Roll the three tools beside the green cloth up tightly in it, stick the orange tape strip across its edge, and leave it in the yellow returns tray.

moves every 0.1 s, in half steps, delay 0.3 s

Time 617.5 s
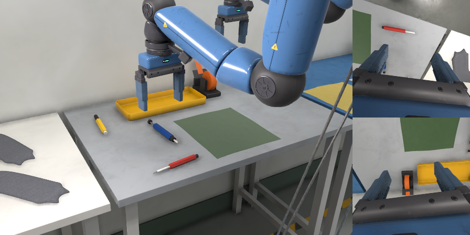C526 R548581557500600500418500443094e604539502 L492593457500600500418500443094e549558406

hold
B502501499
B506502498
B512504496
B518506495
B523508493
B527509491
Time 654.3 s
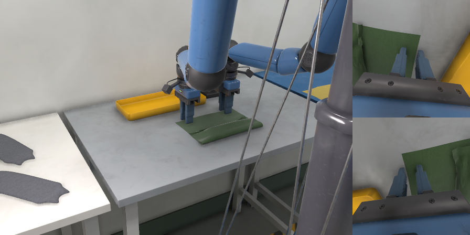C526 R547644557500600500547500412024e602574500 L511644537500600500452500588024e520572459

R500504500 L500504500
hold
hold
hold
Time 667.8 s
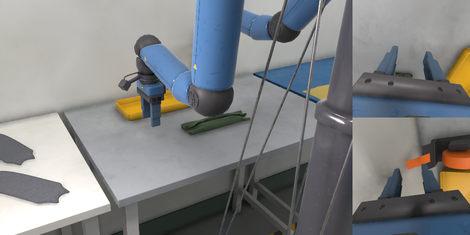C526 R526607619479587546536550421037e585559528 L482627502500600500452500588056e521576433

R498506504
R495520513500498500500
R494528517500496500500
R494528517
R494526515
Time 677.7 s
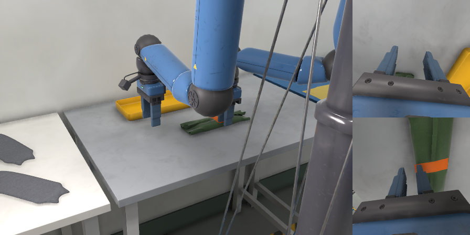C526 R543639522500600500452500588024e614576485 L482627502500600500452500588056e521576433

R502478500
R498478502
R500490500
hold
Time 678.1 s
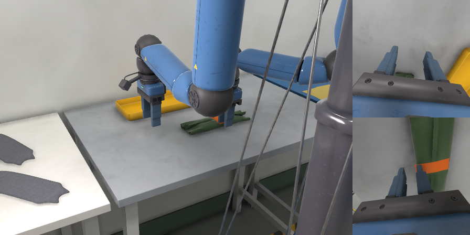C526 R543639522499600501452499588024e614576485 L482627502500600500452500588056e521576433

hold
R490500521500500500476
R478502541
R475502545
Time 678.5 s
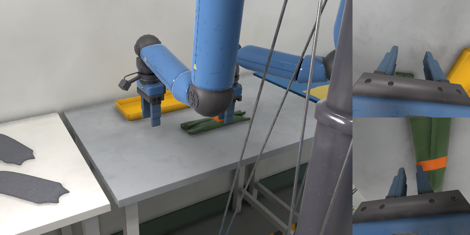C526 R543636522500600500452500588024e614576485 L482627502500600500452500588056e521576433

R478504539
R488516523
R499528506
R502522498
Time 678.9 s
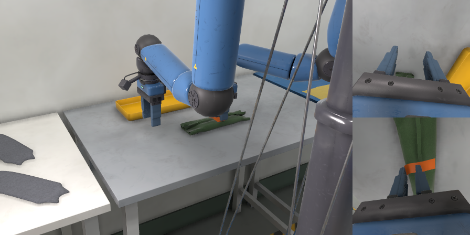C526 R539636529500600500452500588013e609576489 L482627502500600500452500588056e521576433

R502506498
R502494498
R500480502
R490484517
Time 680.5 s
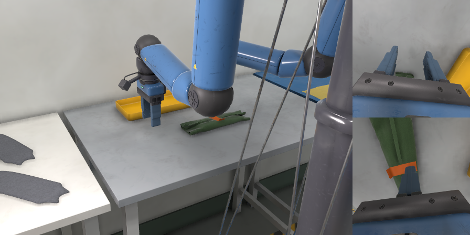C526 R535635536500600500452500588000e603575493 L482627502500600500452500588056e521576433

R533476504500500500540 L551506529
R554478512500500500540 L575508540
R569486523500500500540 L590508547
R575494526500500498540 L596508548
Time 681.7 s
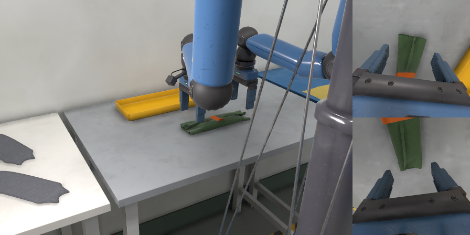C526 R560630544500600500452500588090e614576486 L515631520500600500452500588092e522576441

hold
R517500508 L514504515
R536500518 L528508531
R553500528 L543510548
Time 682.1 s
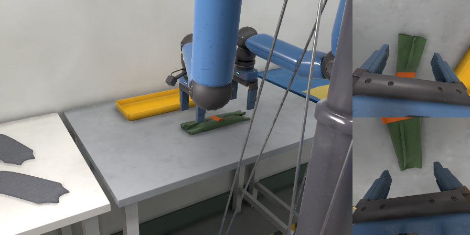C526 R560631544500600500452500588092e614576486 L515631520500600500452500588092e522576441

R562500535 L552512557
R566500537 L555512560
R564500533 L552514555
R551498525 L542516538
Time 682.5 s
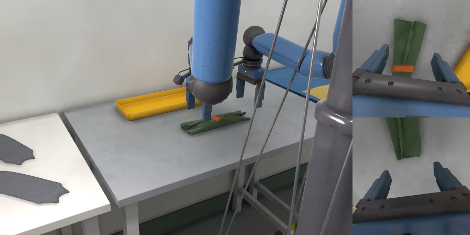C526 R568631549500600500452500588092e615576485 L522633528500600500452500588092e522575447

R532498515 L532516517
R515500506 L522514496
L512510483
L506512485
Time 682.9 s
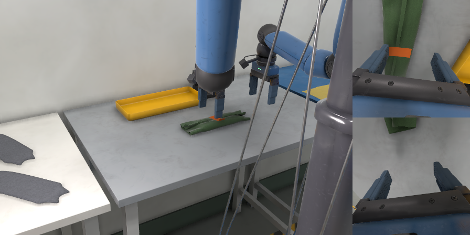C526 R581631556500600499452500588092e616576484 L532636538500600500452500588092e525572458

L503514494
L502512496
L500510498
L500512498
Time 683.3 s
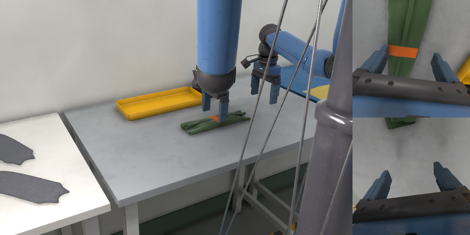C526 R582631556500600500452500588092e616576485 L535639536500600500452500588093e526572457

L498508498
R496500498 L497490492
R487498493 L492466483
R464498480 L470458469
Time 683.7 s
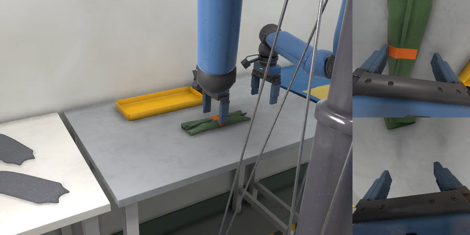C526 R582631556500600500452500588092e616576485 L535640535501600499452501588092e526572457

R440498466 L443460460
R425498460 L429474453
R423500460 L427488454
R436500467 L440494462
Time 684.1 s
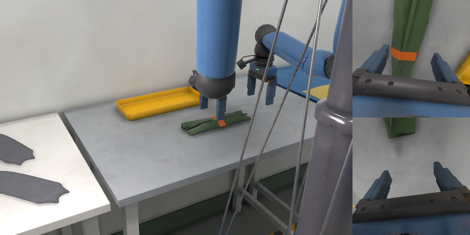C526 R576631553500600500452500588092e616576485 L531634531500600500452500588092e525574452

R455500477500500502500 L459496472
R479500488 L480498484
L494500497
L500500500
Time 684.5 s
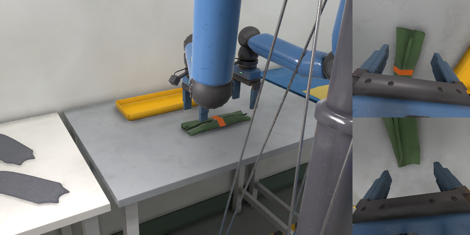C526 R561631545501600500452500588092e615576486 L516631521501600500452500588092e522576442

hold
R498500500
hold
R498508498 L500510498
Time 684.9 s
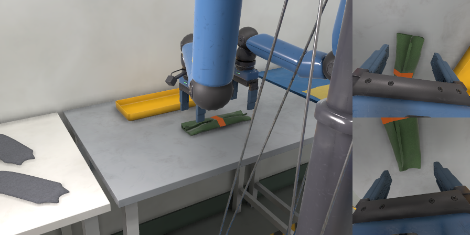C526 R560631544500600500452500588092e614576486 L515631520500600500452500588092e522576441

R497526492 L497528492
R497538490 L497538490
R497540494 L499540494
R498538500 L500540498
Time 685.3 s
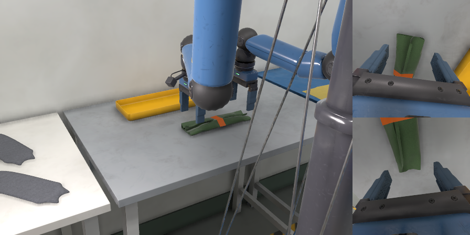C526 R559632544500600500452500588092e614576486 L515632520500600500452500588092e522576440

R500536502 L500536500
R500526500 L500526500
hold
hold
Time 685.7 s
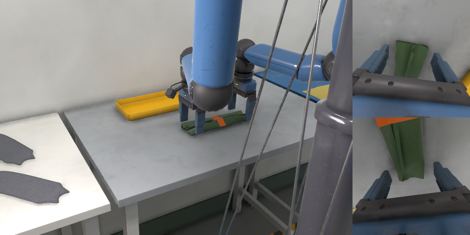C526 R559641543500600500452500588092e614576486 L514641519500600500452500588092e522576439

hold
hold
R500500500500502500460 L500500500500500500460
R500500500500502500460 L500500500500500500460
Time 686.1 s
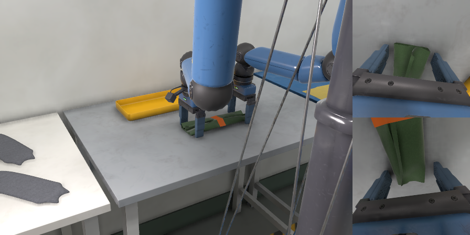C526 R559643543500600500452500588092e614576486 L514644519500600500452500588092e522576440

R500500500500500500460 L500500500500500500460
hold
L500498500500500500460
L500498500500500500460
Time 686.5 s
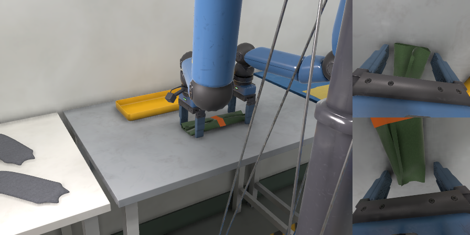C526 R559644543500600500453500588092e614576486 L514644519500600500452500588092e522576440

L500500500500500500490
R500500500500500500460 L500500500500500500490
R500500500500500500460 L500500500500500500490
R500500500500500500490 L500500500500500500490
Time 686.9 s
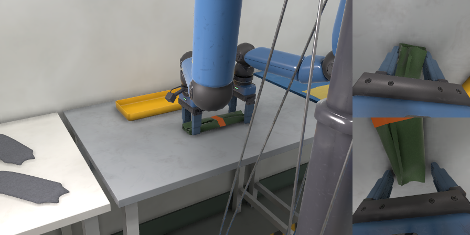C526 R559644543500600500453500588075e614576486 L514644519500600500452500588047e522576440

R500500500500500500490 L500500500500500500490
R500500500500500500490 L500500500500500500490
R500498500500500500490
R500498500500500500490 L500498500500500500490
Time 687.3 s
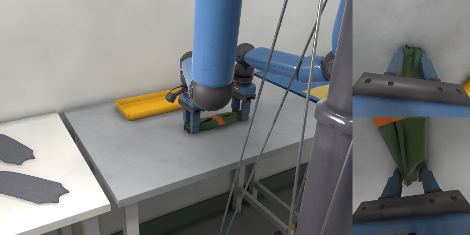C526 R559644543500600500453500588035e614576486 L514644519500600500452500588034e522576440

R500500500500500500490 L500498500500500500490
R500500500500500500490 L500500500500500502490
R504502496500500500493 L498500502502500502491
R500500500500500500495 L500500500500500500493
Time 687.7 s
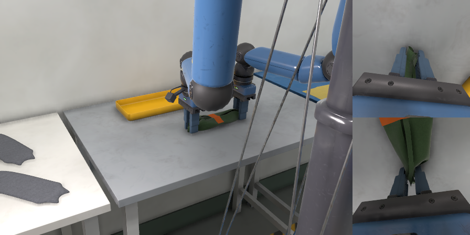C526 R559643543500600500453500588017e614576486 L514644519501600500452500588025e522576440

R500500500 L500498500500500500493
L500498500500500500493
L500500498500500500494
L500500500500500500494
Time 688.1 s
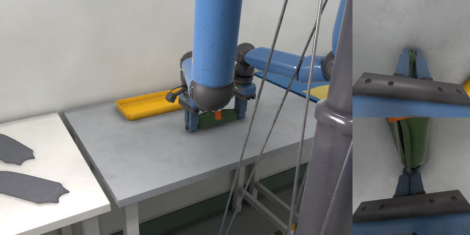C526 R559643543500600500453500588006e614576486 L514644519500600500453500588014e522576440

R500492500 L500492500500500500494
R500478500 L500476500
R500464500 L502464500
R500456500 L502458498
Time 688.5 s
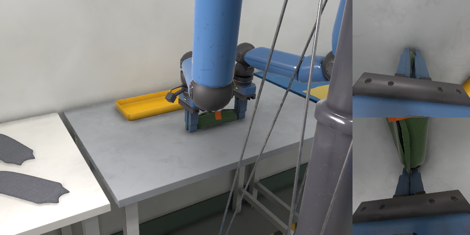C526 R559643543500600500453500588006e614576486 L514644519500600500453500588011e522576440

R500458500 L500458498
R500464500 L500462500
R500474500 L500474500
L500488500
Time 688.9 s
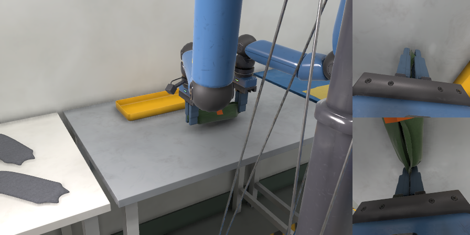C526 R559635543500600500453500588006e615576486 L514636519500600500453500588011e522576439

R500498500
hold
hold
hold
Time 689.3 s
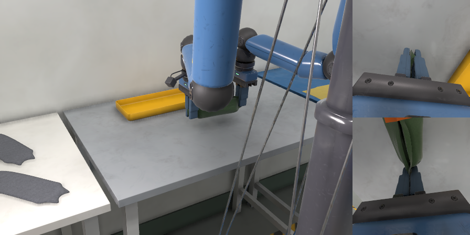C526 R559631543500600500453500588006e615576486 L514631518500600500453500588011e522576439

hold
hold
hold
hold
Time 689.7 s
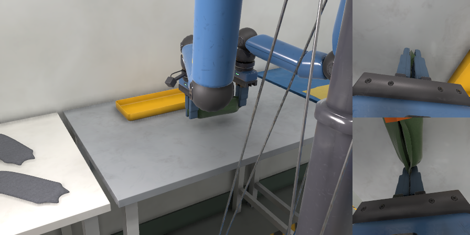C526 R559631543500600500453500588006e615576486 L514631519500600500453500588011e522576439

hold
hold
hold
hold
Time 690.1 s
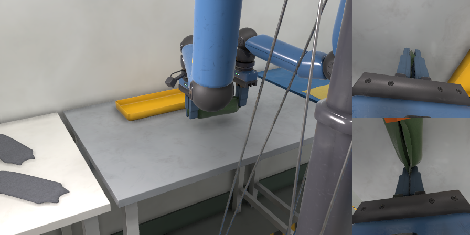C526 R559631543500600500453500588006e615576486 L514631519500600500453500588011e522576439

hold
hold
hold
hold
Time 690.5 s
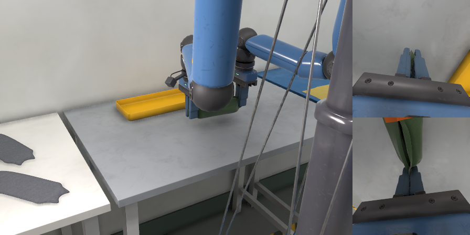C526 R559631543500600500453500588006e615576486 L514631519500600500453500588011e522576439

hold
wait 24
R481498514502500502500 L481500514502500500500
R461498530504498502500 L461498530504500502500
R443498546506498503500 L444498544506498503500
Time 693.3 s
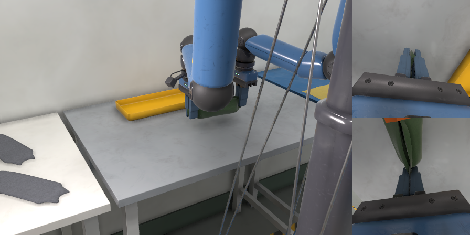C526 R559631543500600500453500588006e615576486 L514631519500600500453500588011e522576439

R432500556506498503500 L433500554509498505500
R426500560507498505500 L428500558509498505500
R426498560509498505500 L426498558509498505500
R428496558509500505500 L426496558509498505500
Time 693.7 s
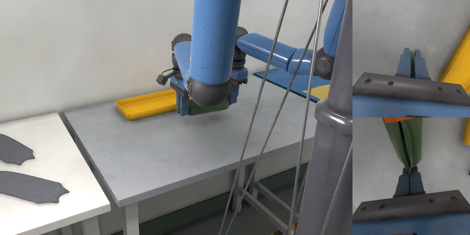C526 R549631551498600504452496588006e609576491 L505631526498600504452496588011e521575444

R428496558509500505500 L428496556509498505500
R426496558509498505500 L428496556509498505500
R426496558509498505500 L428496556509498505500
R428498558509498505500 L428496556509498505500
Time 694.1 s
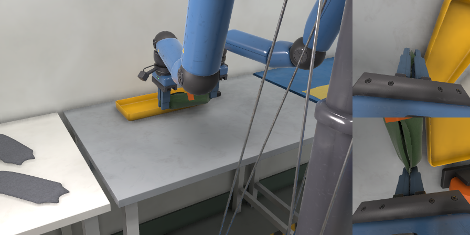C526 R533631564495599509452490587006e596572503 L488631539495599510451489587011e516573455

R432498556509498505500 L431498554509498505500
R444496544506498503500 L446498544506500503500
R461496530504500504500 L463496530504500504500
R482498516 L481496514
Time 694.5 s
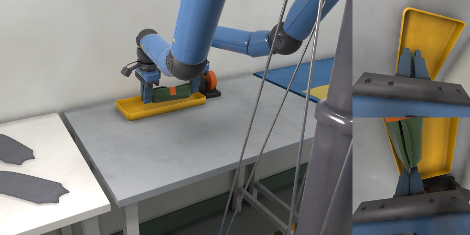C526 R516631577491599515451483585006e582564514 L472631551491598515450482585011e508567467

R496498504502500502500
hold
hold
hold
